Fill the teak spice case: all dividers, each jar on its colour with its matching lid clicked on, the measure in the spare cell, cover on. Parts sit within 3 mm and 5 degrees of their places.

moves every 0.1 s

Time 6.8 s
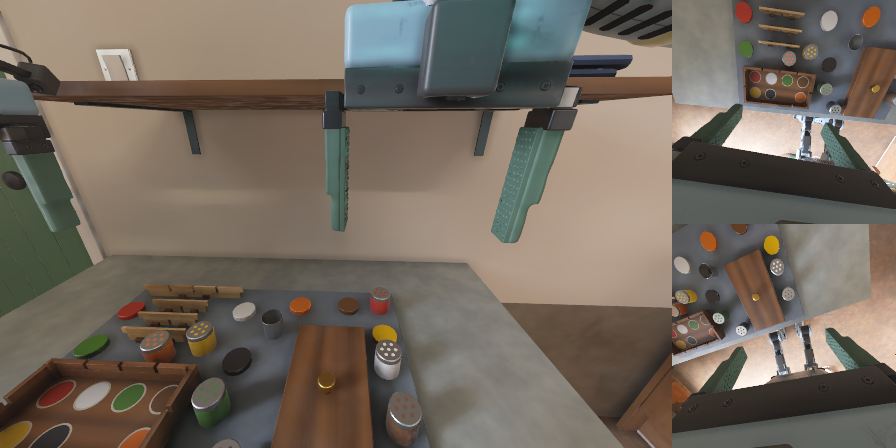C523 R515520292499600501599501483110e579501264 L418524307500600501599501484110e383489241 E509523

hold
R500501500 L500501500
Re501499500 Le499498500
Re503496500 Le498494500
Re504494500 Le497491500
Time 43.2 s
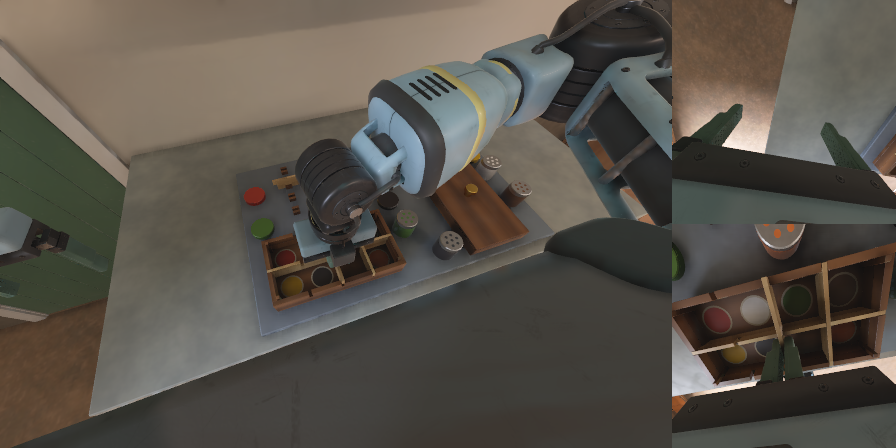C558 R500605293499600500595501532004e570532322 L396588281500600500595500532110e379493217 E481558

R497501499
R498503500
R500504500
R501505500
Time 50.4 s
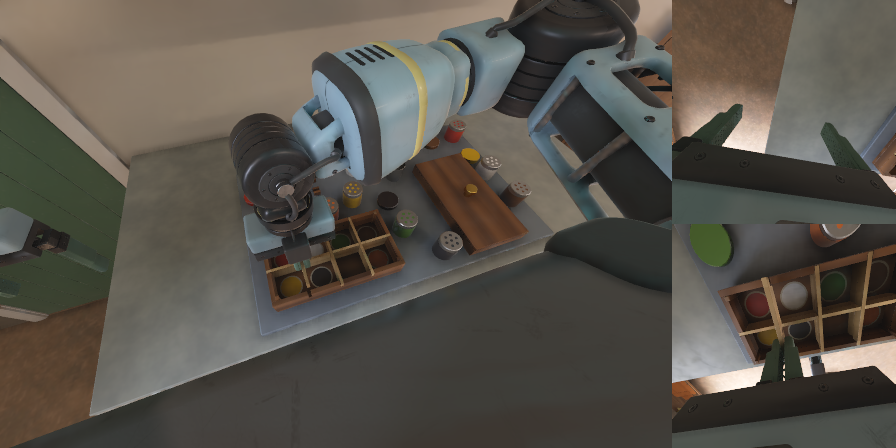C558 R486597289502599489595501532004e556530321 L396588281500600500595500532110e378494217 E481558

R500505501
R499503501
R499502501
R500503501
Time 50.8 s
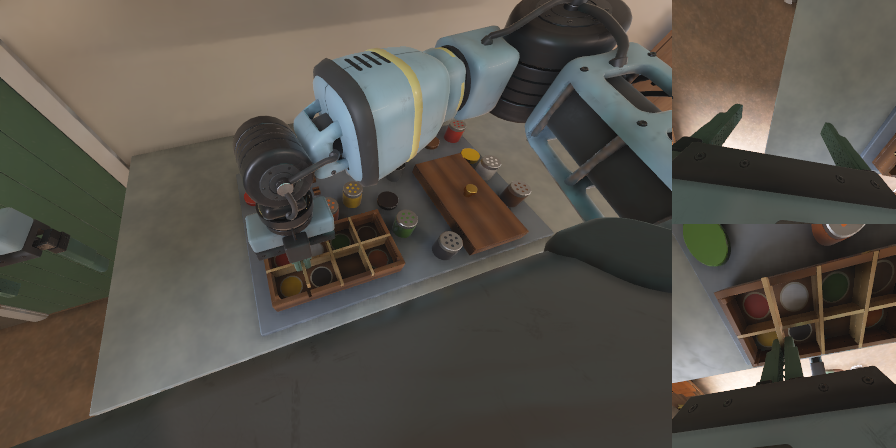C558 R486599289502599489595501532004e556531321 L396588281500600500595500532110e378494217 E481558

R500505501502500500500
R500506501504500501500
R500506500506500502500
R500505499506501502500
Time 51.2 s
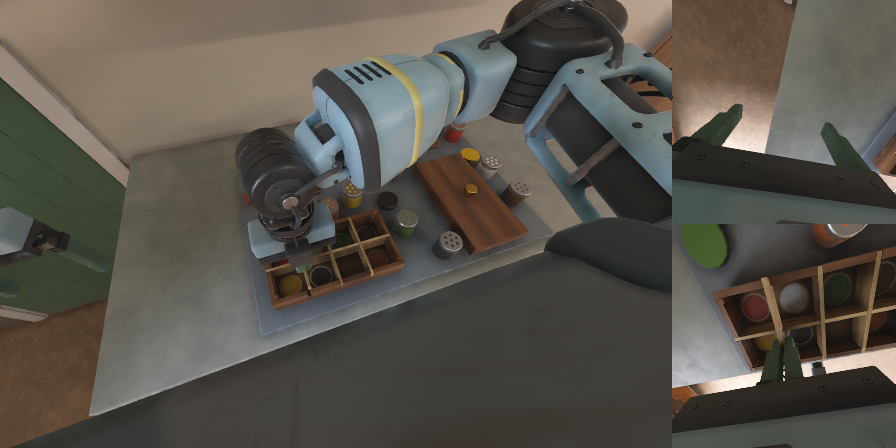C558 R486601289501600494595501532004e556532321 L396588281500600500595500532110e378494217 E481558

R500505499504500502500
R500505499503500501500
R500505500
R500505500501500500500
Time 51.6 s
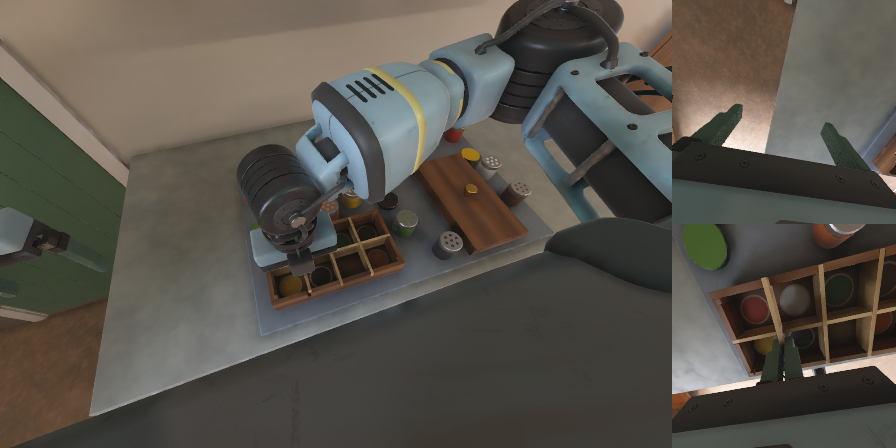C558 R486603289499600499595501532004e555532321 L396588281500600500595500532110e378494217 E481558

R500504499
hold
hold
hold
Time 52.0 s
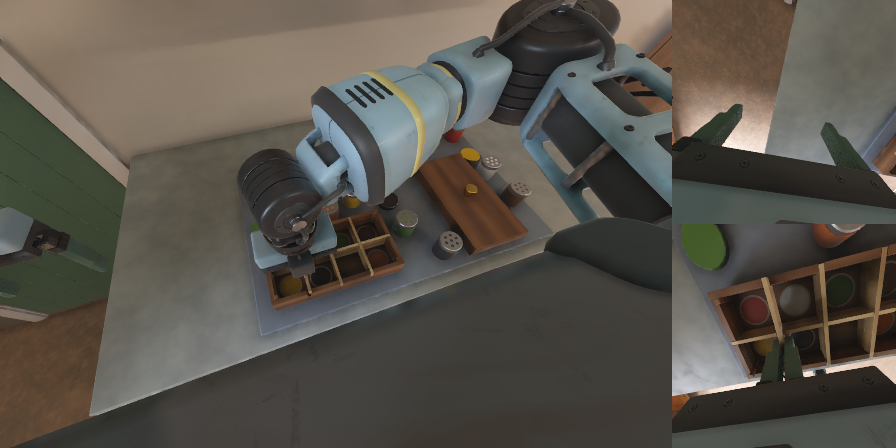C558 R486604289499600500595501532004e554532321 L396588281500600500595500532110e378494217 E481558

R499501500
R499501500500500500500
R498501500
R497501500
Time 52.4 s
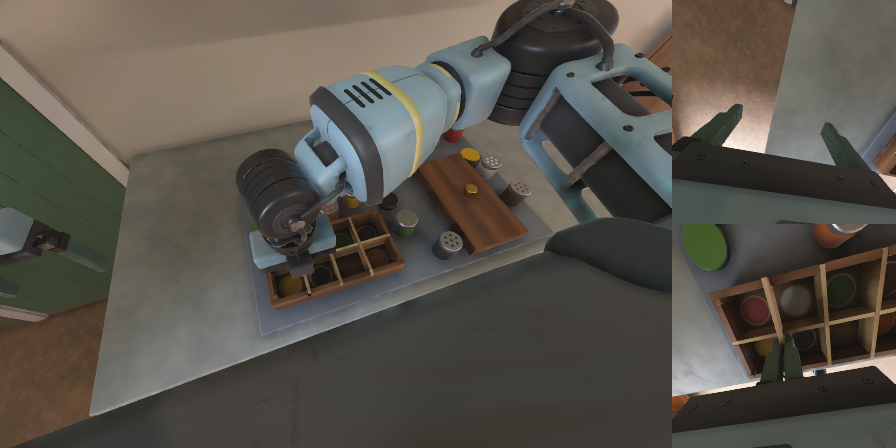C558 R485604289499600500595501532004e554532321 L396588281500600500595500532110e378494217 E481558

R497501499
R497502499
R499501500
R501501501
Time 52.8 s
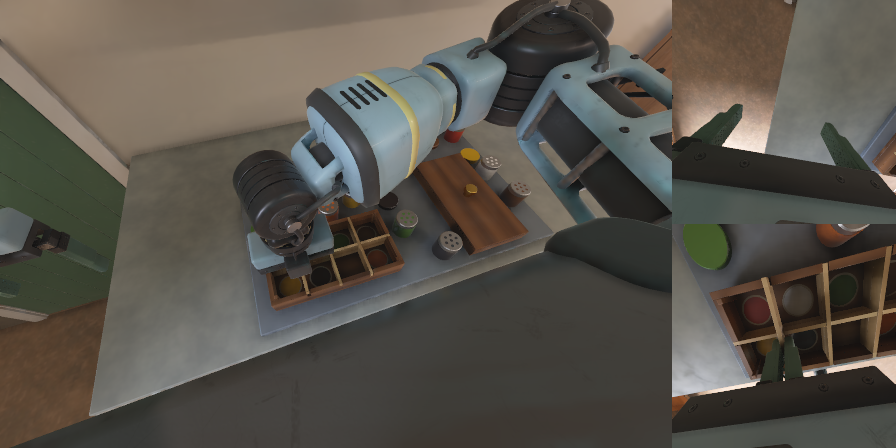C558 R485604288499600500595501532004e553532321 L396588281500600500595500532110e378494217 E481558

R502501501500501501500
R503502501
R501501500
R500501500500500499500
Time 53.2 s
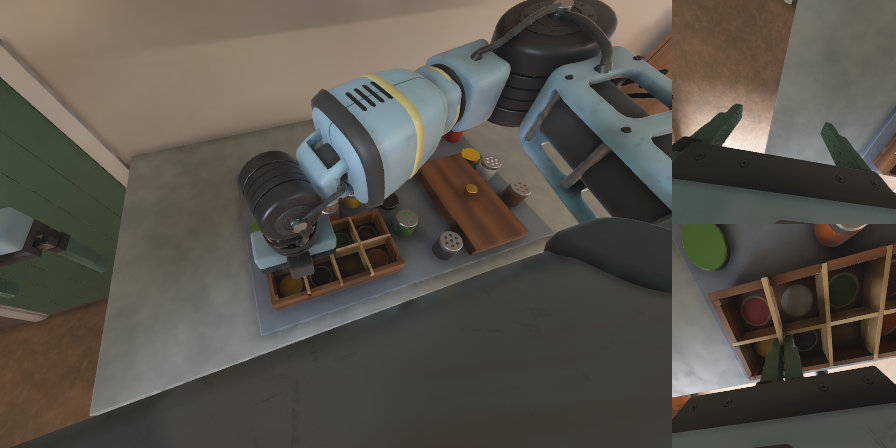C558 R485605289498600500595502531004e554533321 L396588281500600500595500532110e378494217 E481558

R498501499
R497501499500499500500
R498502500
R500504500
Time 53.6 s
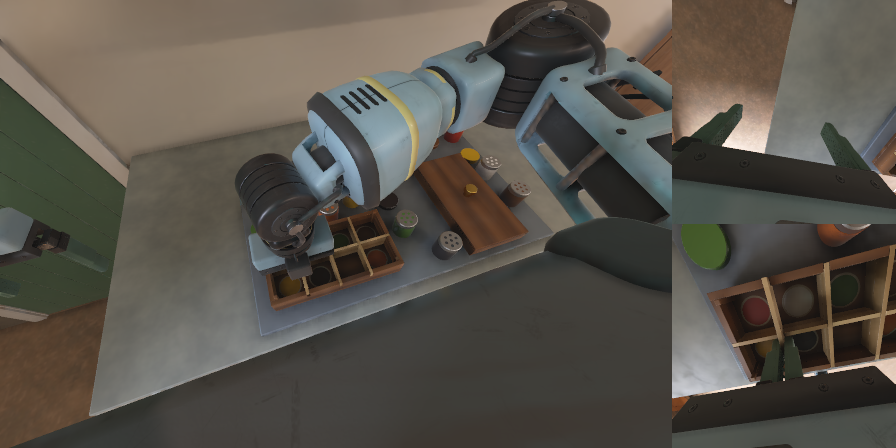C558 R484606288499600500595501532004e553533321 L396588281500600500595500532110e378494217 E481558

R501505500
R501506500
R500506501
R500504501
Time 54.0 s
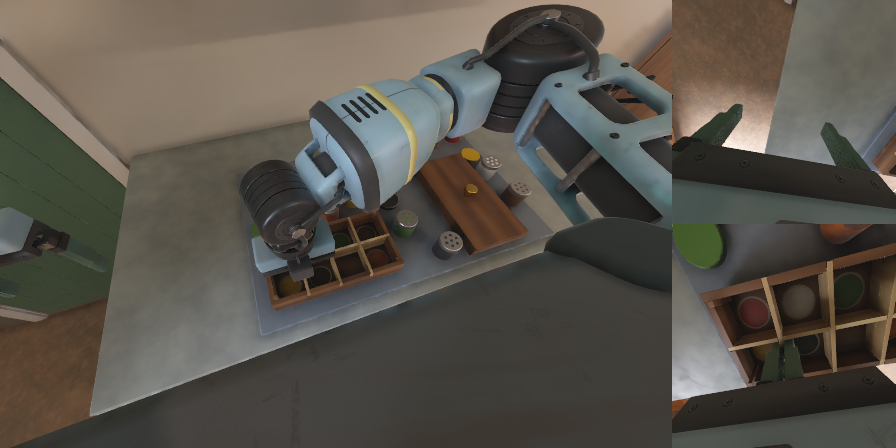C558 R485608289499600500595501532004e553535321 L396588281500600500595500532110e378494217 E481558

hold
R500502500500501500500
hold
R500502500500500500514
R500501500
R500500500
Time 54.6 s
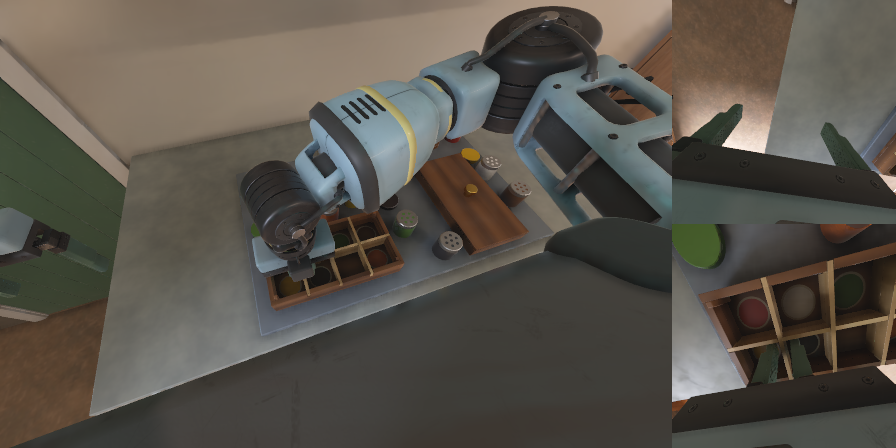C558 R485608289499600499595501532018e553535321 L396588281500600500595500532110e378494217 E481558

R500498500
hold
R500496500e500493500
R500491500
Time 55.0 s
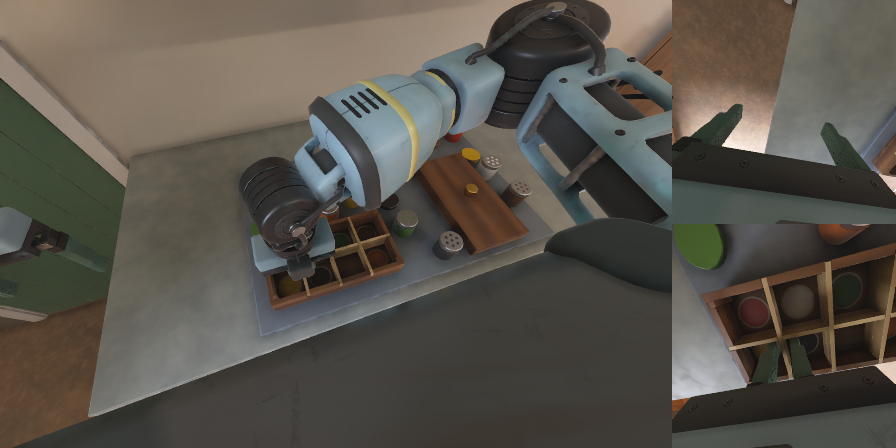C558 R485607288499600500595501532018e553533321 L396588281500600500595500532110e378493217 E481558

R500486500
R500481500500500500540
R494482507500504500500
R484486518500510500500
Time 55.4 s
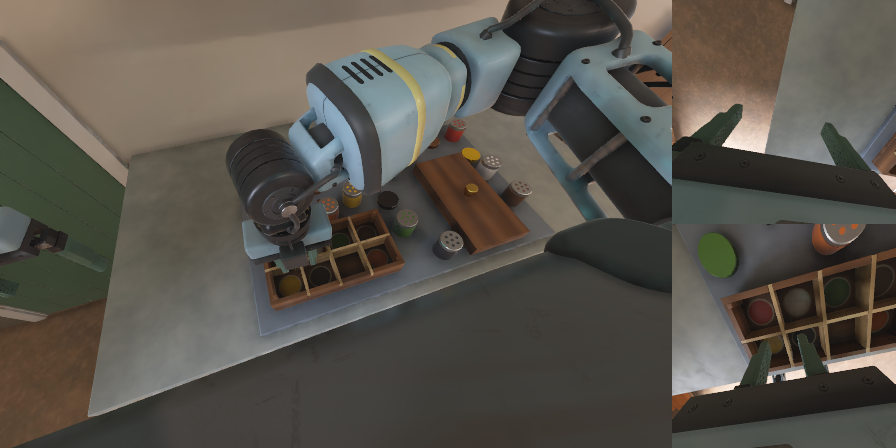C558 R483599291499600500596501527045e554529321 L396587281500600500595500532110e378493217 E481558

R475492527500513499500
R470497533500514499500
R467499535500514500500
R467500536500514500500
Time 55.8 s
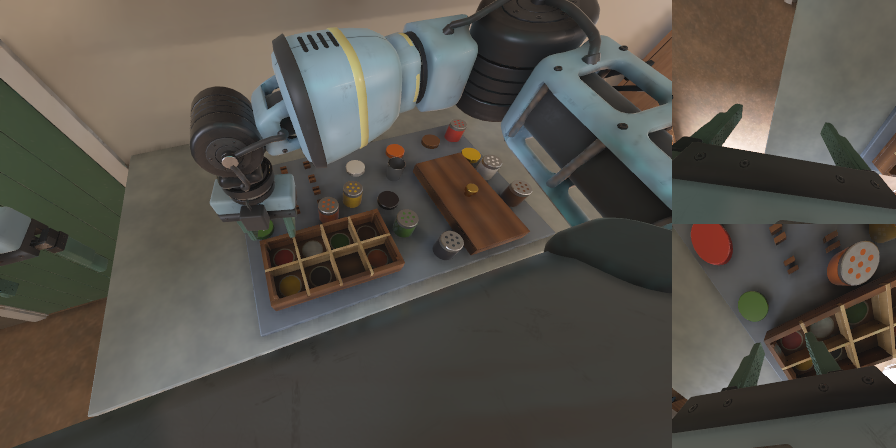C558 R471597303500600500600500509058e546530319 L396588281500600500595500532110e378493217 E481558

R470502533500514500500
R474504529500514500500e477503493
R483504519501510500500
R493502508
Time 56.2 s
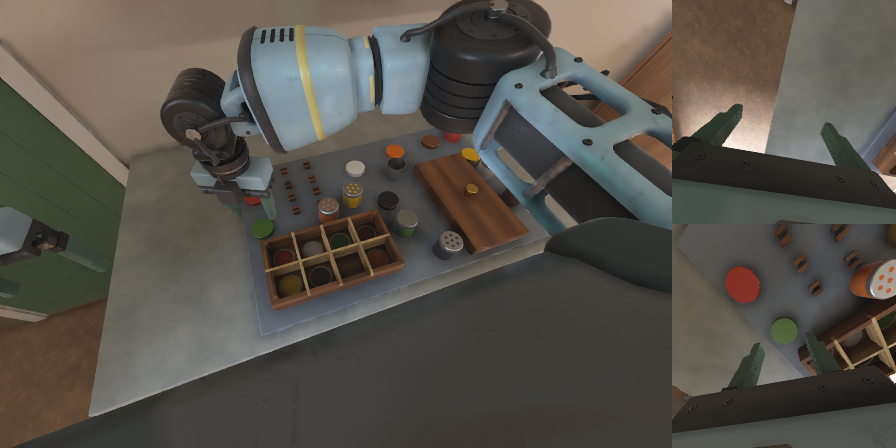C558 R460599316500600500599499489058e537532316 L396588281500600500595500532110e378493217 E481558

R499501502501501501500
R500500500
R500500499500500500500
R500511498
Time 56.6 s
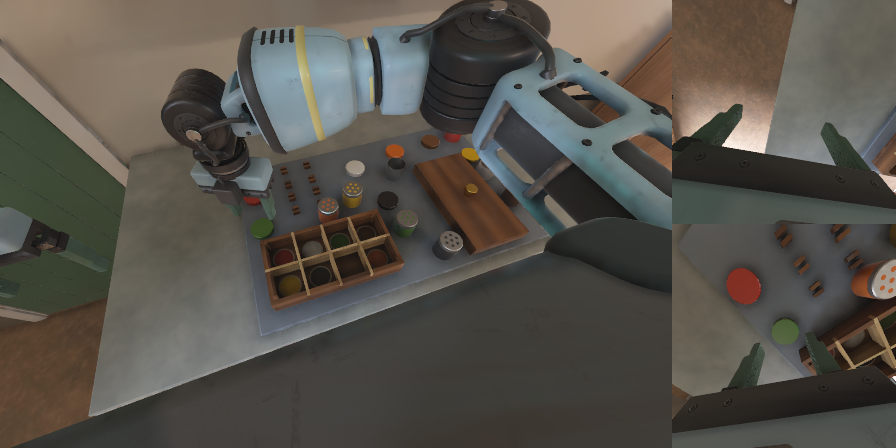C558 R460599316500600500599500488058e536532316 L396588281500600500595500532110e378494217 E481558

R501528497
R501534497
R500528499
R500517500
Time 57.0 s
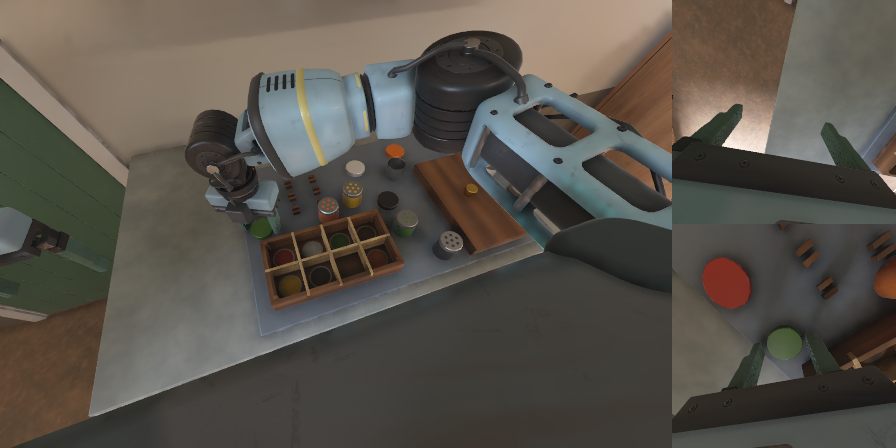C558 R460612315500600500599500489058e536539316 L396588281500600500595500532110e378494217 E481558

hold
R500501500
R500500500500500500479
hold
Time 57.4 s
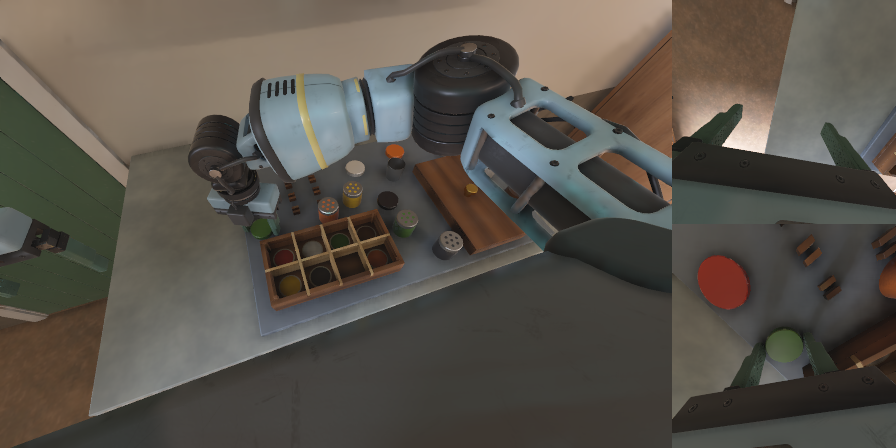C558 R460613315500600500599500489048e535540316 L396588281500600500595500532110e378494217 E481558

hold
hold
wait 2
R500492500
R500483500
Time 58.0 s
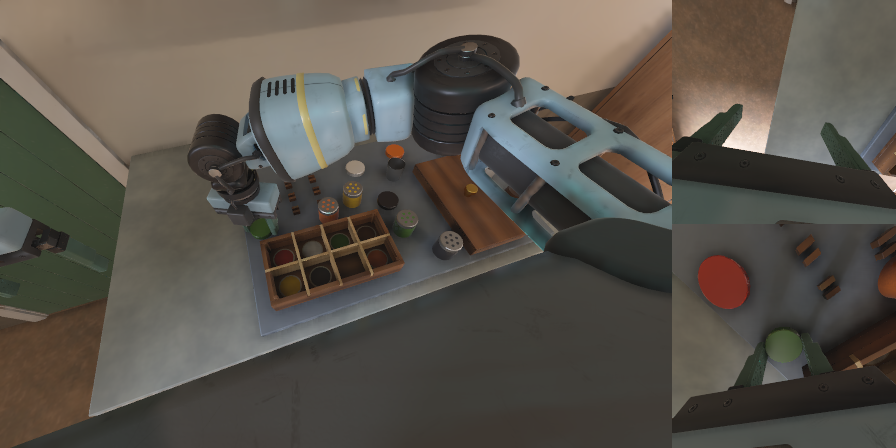C558 R460611315500600500599500489047e536539316 L396588281500600500595500532110e378494217 E481558

R500475500
R502470500
R512468501
R524470501
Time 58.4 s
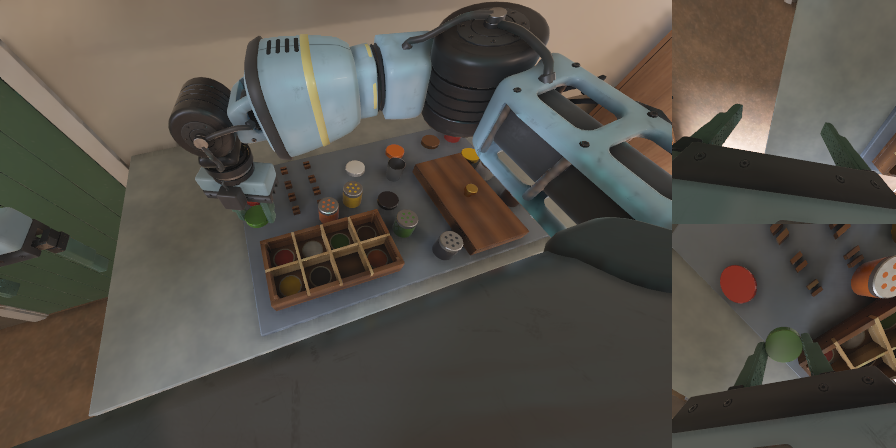C558 R462599315500600500599500489047e539532317 L396588281500600500595500532110e378494217 E481558

R539480501
R550492502e550489509
R555498502e553491507
R556500502
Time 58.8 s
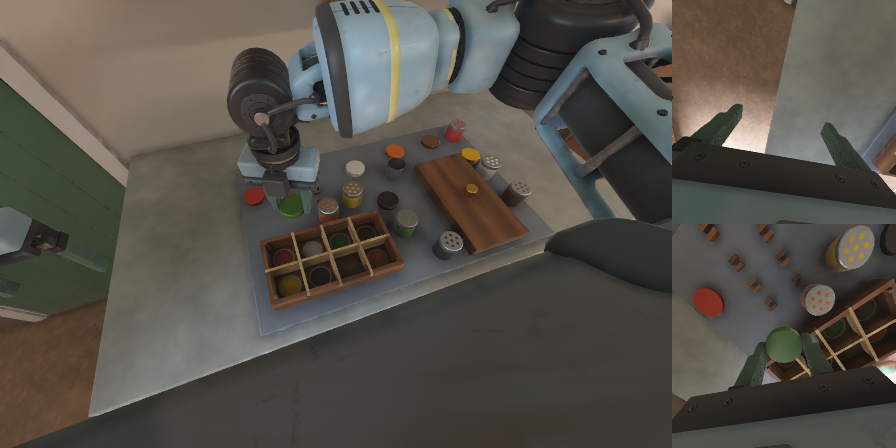C558 R482593316499600500599501489047e559526321 L396588281500600500595500532110e378493216 E481558

R556500502
R555500502
R555501502
R555501502e554499487
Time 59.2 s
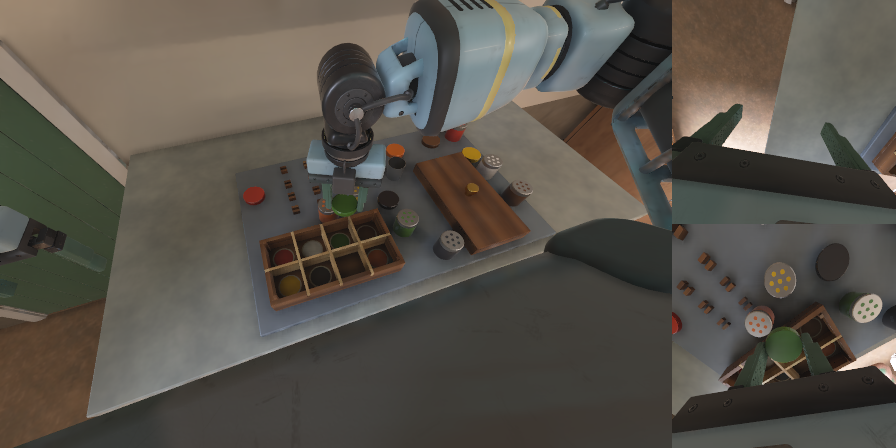C558 R507593317500600500599500489047e584527319 L396587281500600500595500532110e378493216 E481558

R555500501e554500483
R554500501e553502479 Le501497502
R550502501
R541500501
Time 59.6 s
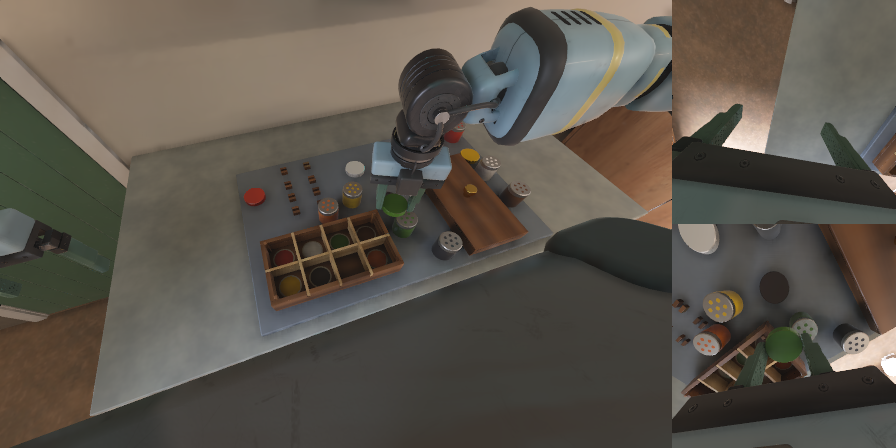C558 R531594318499600500599501489047e607529310 L396589281500600500595500532110e378494217 E481558

R523499501
hold
hold
hold
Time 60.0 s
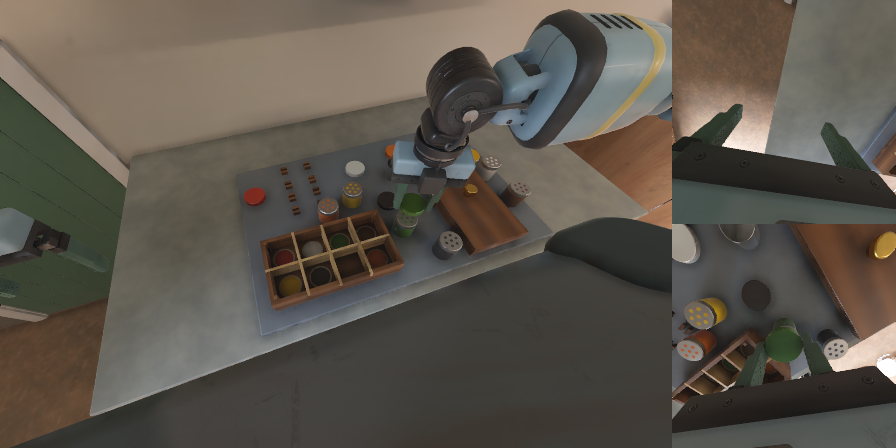C558 R536594318500600500599500489047e613530307 L396588281500600500595500532110e378493217 E481558

R499509496
R498517492
R499519494
R500516499
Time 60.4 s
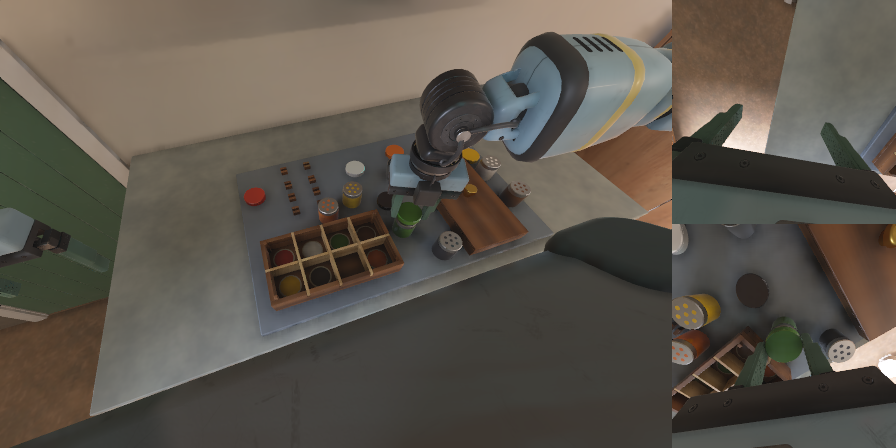C558 R536600316500600500599500489047e612532307 L396588281500600500595500532110e378493217 E481558

R500512501
R500510501
R500510500
R500510500e499502501
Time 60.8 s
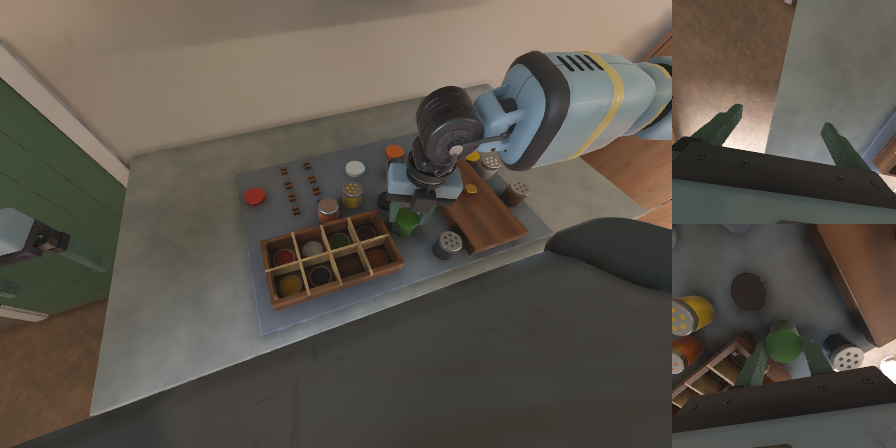C558 R536604316500600500599500489047e612534308 L396588281500600500595500532110e378493217 E481558

R500510500500500500500e499501501
Re498503501
hold
hold
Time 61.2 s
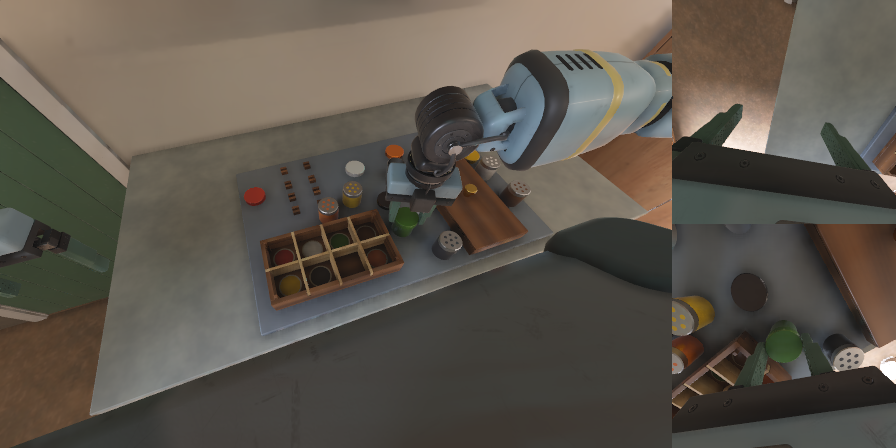C558 R536604316500600500599500489047e611533308 L396588281500600500595500532110e378493217 E481558

R500505499
R500499499
R500491499
R500483500
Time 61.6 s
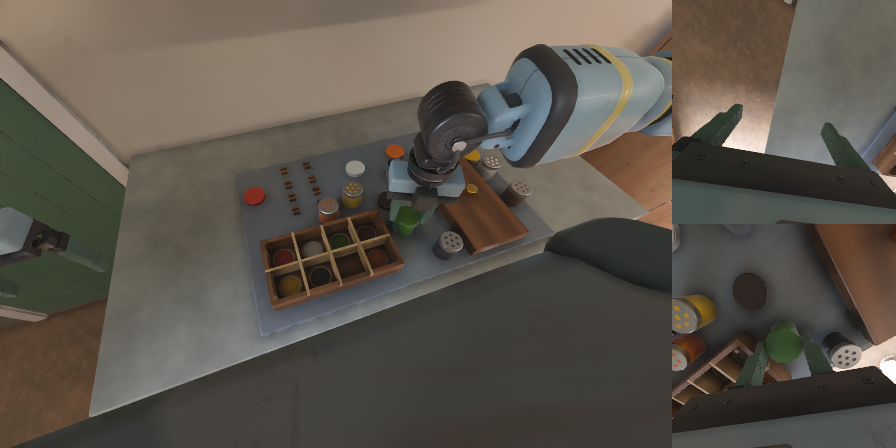C558 R536601316500600500599500489047e612533307 L396588281500600500595500532110e378493217 E481558

R500476500
R498472499e500486498
R488475496e489486505
R474481493e476487513
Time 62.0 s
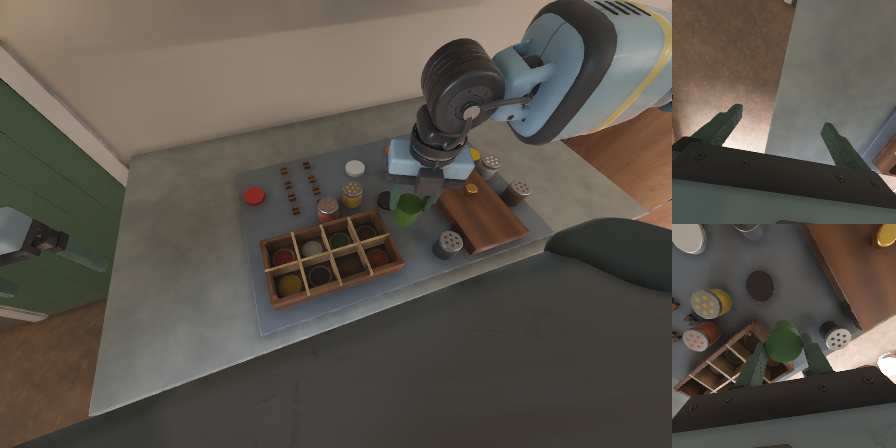C558 R532590315500600500599500488047e610528308 L396588281500600500595500532110e378493217 E481558

R462490491e463490519
R455497489e457491520
R453500487
R454501487
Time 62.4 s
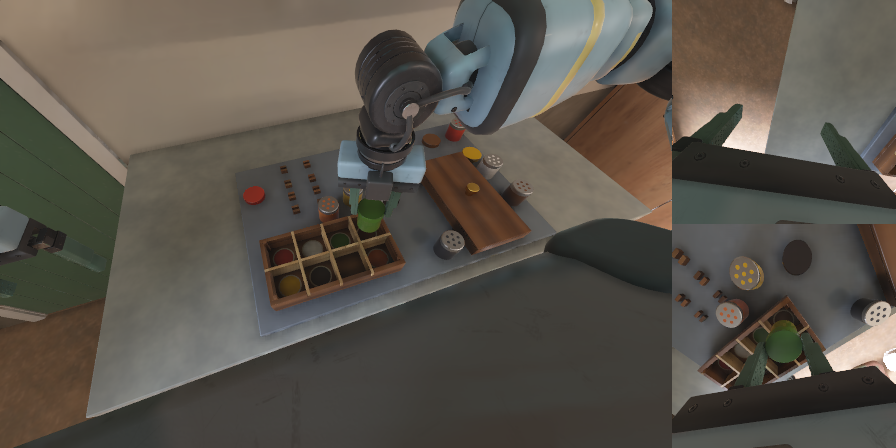C558 R513587309500600500599499488047e592522316 L396587280500600500595500532110e379493216 E481558

R461506490
R471512492
R485509496
hold
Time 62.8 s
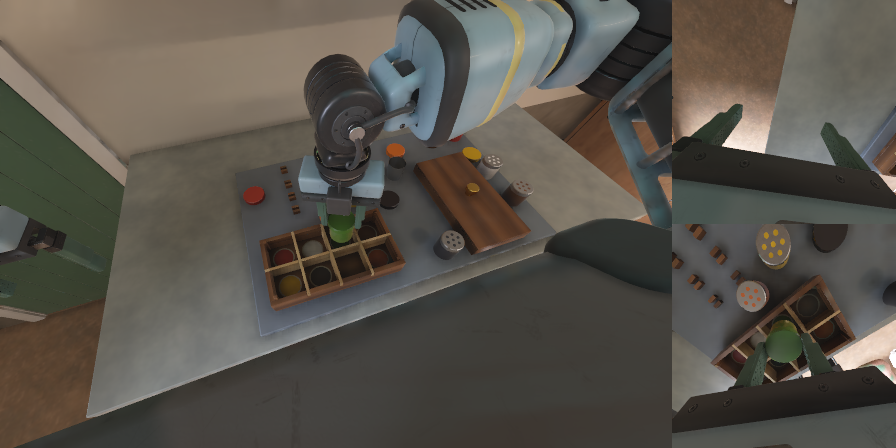C558 R502591306500600500599500488047e578524320 L396587280500600500595500532110e379493216 E481558

R500500500
hold
R500502500
R499511500
